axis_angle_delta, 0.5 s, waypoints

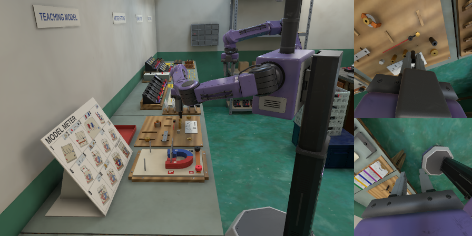R 420 -246 244, 0 0 -100, -97 -22 0, 35. L 576 63 83, 1 0 -100, -10 -100 0, 14. Base. Camera -219 1217 558, 54 -77 -35, -82 -57 -2

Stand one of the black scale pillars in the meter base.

right position: 0.0 0.1 0.0; rotation: -0.84 0.50 0.22 0.1
left position: -7.1 19.6 2.5; rotation: 0.01 0.14 -0.99 2.8; gripper: 0.0
